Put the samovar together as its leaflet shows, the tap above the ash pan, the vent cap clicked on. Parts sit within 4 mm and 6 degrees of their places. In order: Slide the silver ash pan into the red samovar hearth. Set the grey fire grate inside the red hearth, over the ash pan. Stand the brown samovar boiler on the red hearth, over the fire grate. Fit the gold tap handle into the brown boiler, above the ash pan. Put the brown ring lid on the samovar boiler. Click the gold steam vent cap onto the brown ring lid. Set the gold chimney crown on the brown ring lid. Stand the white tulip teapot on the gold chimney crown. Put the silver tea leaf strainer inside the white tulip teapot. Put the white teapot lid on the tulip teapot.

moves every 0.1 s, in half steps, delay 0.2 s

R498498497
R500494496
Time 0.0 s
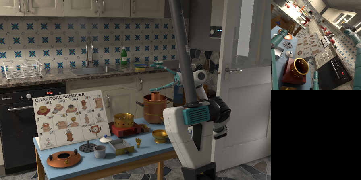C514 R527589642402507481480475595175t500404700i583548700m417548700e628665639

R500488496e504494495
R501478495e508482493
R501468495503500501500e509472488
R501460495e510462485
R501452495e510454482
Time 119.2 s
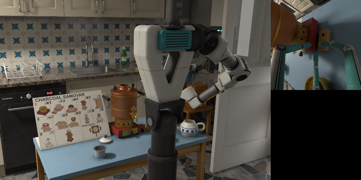C514 R525654657422561514561579492031t500478699i519511699m481511699e629560587

hold
hold
hold
hold
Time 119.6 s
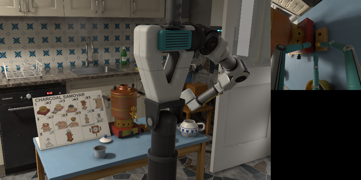C514 R524657657424563517561578486031t500478699i519511699m481511699e628562587

hold
hold
R498496497
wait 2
R489508497
R478522499
R468534501
R463536504
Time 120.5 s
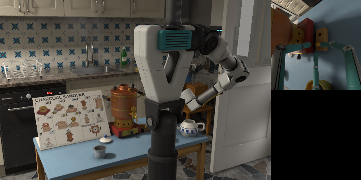C514 R523657657424563517561578486031t500478699i519511699m481511699e628562587

R467530504
R473524502
R484514500
R490504499
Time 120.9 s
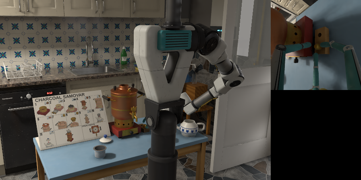C514 R518664658424563517561578486031t500478699i519511699m481511699e622568588

hold
Ri501502501
Rm499502501
Rt500503500i499501501m501501501
Rt500505500i496499501m503499501
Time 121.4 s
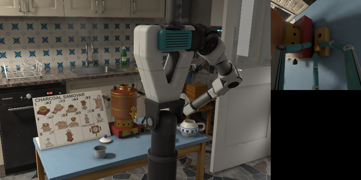C514 R516665658424563517561578486030t500478699i518509699m481510699e620570588

Rt500505500i496499500m504499500
Rt500505500i495498500m505499500
Rt500505500i499501500m505498500
Rt500505500
Rt500505500m500501500
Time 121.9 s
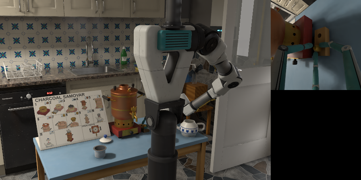C514 R516665658424563517561578486022t500483699i516508700m485508699e620570588

Rt500503499i494498498m504498498
Rt500506497i488494496m509494496
Rt500510495i483491494m515491494
Rt500508497i488493496m512494496
Rt500506498i491496497m510496497
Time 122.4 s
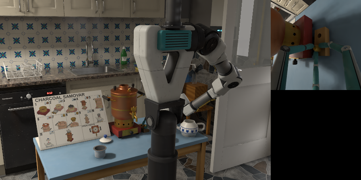C514 R516665658424563517561578486016t500487699i514507699m487507699e620570588

hold
Ri490496497
R499494498
R498472497
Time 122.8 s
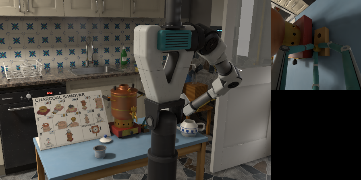C514 R516665658424563517561578486015t500487699i514507699m488507699e620570588

R498442492
R495408480
R491386466
R487374456499500498500
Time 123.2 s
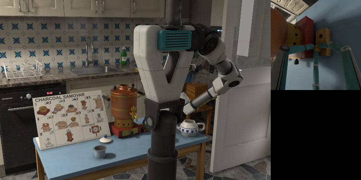C514 R516662658424563517561578486015t500487699i514507699m488507699e622567589

R484370451
R485370448499500498500
R484370447499500498500
R484370447499500498500i489494496m510494496
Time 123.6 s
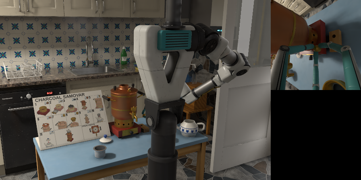C514 R514642652425564517562577486015t500487698i513507699m488507699e631551591

R483372445499500498500t500507498i488493496m512494496
R481372446t500508497i487492495m513493495
R479372445498500497500t500509497i486492495m514493495
R473370448i486493495
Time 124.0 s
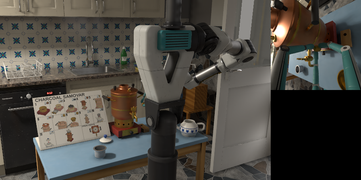C514 R512621643426564518563577485015t500487699i513507699m488507699e636535591

R468374454
R460386468499502498500i485493495
R451404481t500506499i487494496m511493496
R441434503t500505499i490495497m509495497
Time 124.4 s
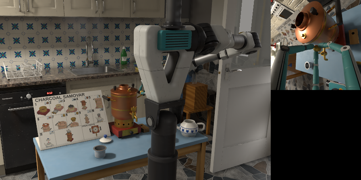C514 R509599635427565518564576485015t500488698i514507699m488507699e640525589

R434462522496500498500i490495496e456520547
R430494535e444526555
R434516538499500498500
R451534527
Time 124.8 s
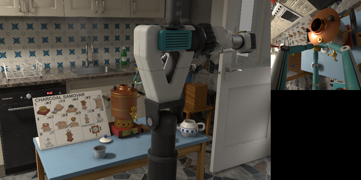C514 R500587635427566518564575484015t500487699i513507699m488507699e636526593

R472540515
R489528504
hold
hold
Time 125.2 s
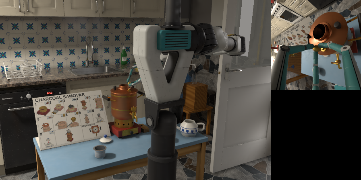C514 R491591641428567518565574483015t500487699i513507699m488507699e627531601

hold
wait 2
R499500494499500498500
R497504495496500498500
R496508493
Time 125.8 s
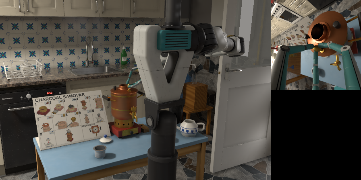C514 R491593641428567518564575483015t500487699i513507699m488507699e627532601

R497510495
R499512494
R499512494
R499512494
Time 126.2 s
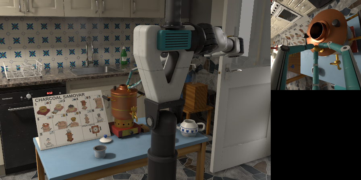C514 R491595641428568517565574482015t500487699i513507699m488507699e626532602

R498512497
R498512497
R498510497
R500512496
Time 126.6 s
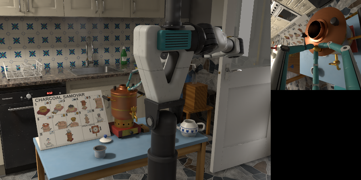C514 R491598641428568517565574482015t500487699i513507699m488507699e626533602

R500516496t500508498i489496497m512496496
R498516497t500509497i488496496m513496496
R498514497t500512496i486496496m514496496
Ri486497496
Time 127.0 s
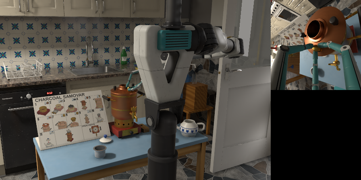C514 R491598640428567517565574482015t500485699i514505698m488505698e626533602

Rt500511496
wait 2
R498504497t500506498i493499498m507498498
R497498495t500500501i500500501m500500501
R497496495t500499500i501501500m499501500
Rt500499500i501501500m499501500
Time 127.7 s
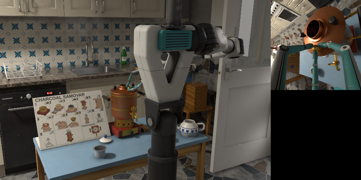C514 R491599640428567517565574482015t500485699i513504698m488504698e626534602

Rt500498499i501502499m498502499
Rt500498500i502502500m498502500
Rt500497500i502502500m498502500
R500494496
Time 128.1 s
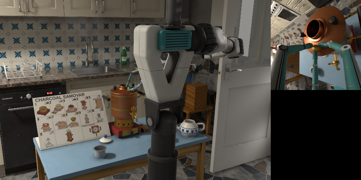C514 R491599640428568517565574482020t500483699i516505698m486506698e626534602

R510484494i501501500m498502500
R523470491i500502501m498502501
R533458489i500502501
R534454487i500502501m499502501
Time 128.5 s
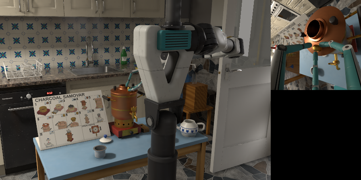C514 R491598640428568517565574482025t500480699i518507698m483508699e626533601

R524466490
Ri500501500
hold
hold
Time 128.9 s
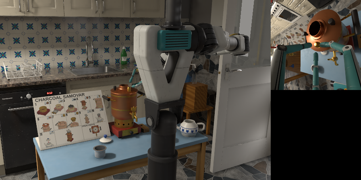C514 R497591639428568517565574482027t500480699i518510699m482510700e631529598

hold
hold
R499498494
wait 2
R489512493
R479524492
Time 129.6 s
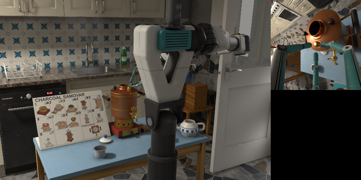C514 R497591639428568517565574482028t500480699i518510699m482510700e632529597

R473530493
R476524498
R482514497
R487504494
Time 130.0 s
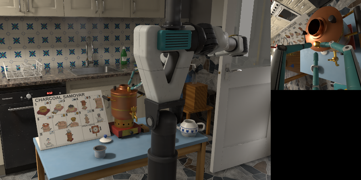C514 R494595638428568517565574482028t500480699i518510699m482510700e630531599

hold
R492496491
R492496491
R490498492
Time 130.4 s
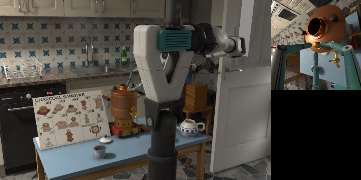C514 R492597638428568517565574482028t500480699i518510699m482510700e628532600

hold
hold
hold
hold
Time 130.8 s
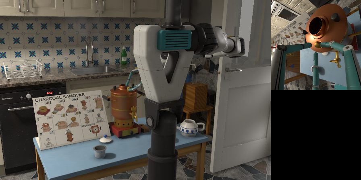C514 R491597638428568517565574482028t500480699i518511699m482510700e627533601

R501496497
R506496499
R512492500
R517486497
R519476493
R523470491
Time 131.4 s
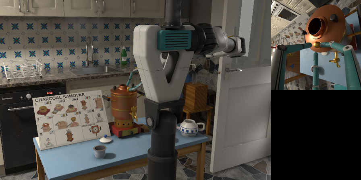C514 R493596638428568517565574482028t500480699i518510699m482510700e628532600

R527464491
R528464488
R520472490
R509484492
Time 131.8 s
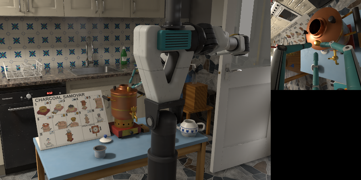C514 R497592637428568517565574482028t500480699i518510699m482510700e631530598

hold
hold
R521504488501496490500t500497500i502501500m497502500
R543512479505492481500t500491500i507504500m493504500
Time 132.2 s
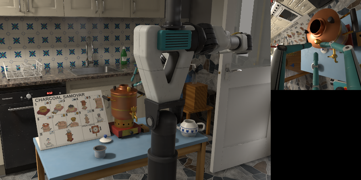C514 R499589637428568517565574482028t500480699i518510699m482510700e634528596

R563534469506488471500t500486500i512507500m488507500
R568558466506484464500t500483500i515509500m486508500
R566580467506480459500t500483500i516509500m485509500
R561590473505478457500t500483500i515509500m485509500
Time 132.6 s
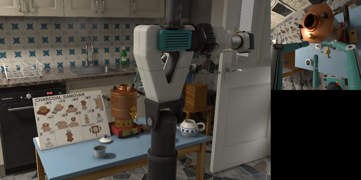C514 R507593634435575516574566487049t500468699i527515700m473515700e636526593

R554596474505476457500t500483500i515509500m484509500
R550600474503476458500t500483500i515509500m484509500
R548604475502476457500t500485500i514508500m486508500e472522527
R547604477500476458500
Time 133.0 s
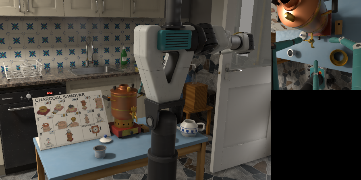C514 R518610629453588511588547499094t500446699i546527700m454527700e635527594

R546604479500476458500
R545604478498476459500
R545604478497476460500
R541602480496476463500
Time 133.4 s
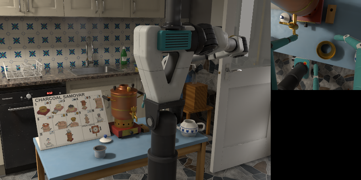C514 R528629625474597506596525513119t500434699i557533700m443533700e629532599

R532590483495478468500
R522574487495482473500
R511544491
hold
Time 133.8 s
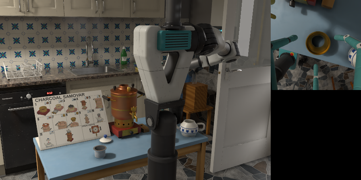C514 R536646622494600501596505526119t500434699i557533700m443533700e621539604

R502504496501498497500
hold
hold
R499516498
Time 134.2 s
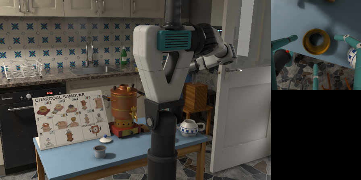C514 R538650621500600500596500529119t500434699i557533700m443533700e618542606

R501534497
R502550496
R501552497
R501546497
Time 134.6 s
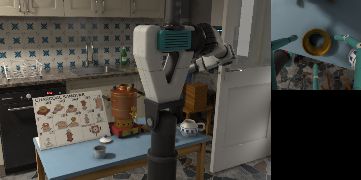C514 R538654621500600500596500530119t500434699i557533700m443533700e617543606

R501538497
R498524497
hold
hold
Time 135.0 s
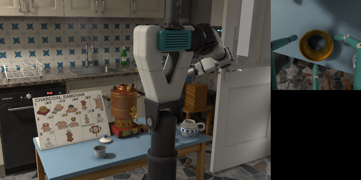C514 R538662621500600500596500530119t500434699i557533700m443533700e615547606

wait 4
R500496500
hold
hold
hold
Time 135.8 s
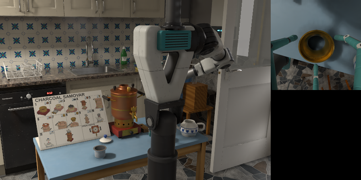C514 R538663621500600500596500530119t500434699i557533700m443533700e614548606

Rt500503500i498499500m502499500
Rt500505500i496498500m503498500
Rt500505500m504498500
Rt500505500i496497500m504498500
Rt500505500i496497500m504498500
Rt500505500i496497500m504498500
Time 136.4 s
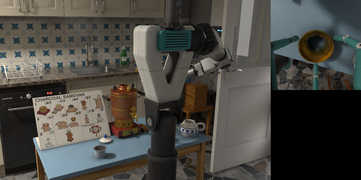C514 R538663622500600500596500530112t500438699i554532700m446531700e614548606

Rt500505500i496498500m504498500
Rt500501500i496498500m504498500
Ri500500499m504498500
Rt500499500i501500500m504497500
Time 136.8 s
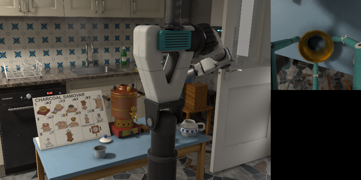C514 R538663622500600500596500530103t500443699i550529700m450529700e614548606

Rm504497500
Rt500502500i497498500m501499499
Rt500507500i491495500m507496499
Rt500512500i485491500m512493499
Rt500513499i484491499m515491499
hold
Ri485491499
Ri485490499
R499492498
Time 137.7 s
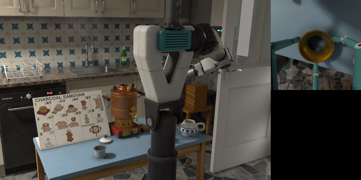C514 R538663622500600500596500530097t500445699i549529699m454526699e614548606

R496470500e507482503
R490442503
R479406508
R471384510500502500500
R463370516
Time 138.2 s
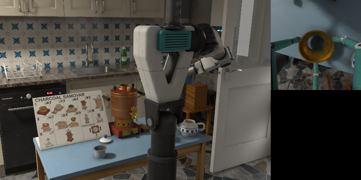C514 R537658622500600500596500529097t500445699i549529699m454526699e615546606

R460368519
R457368521
R455368522
R454368521500502500500
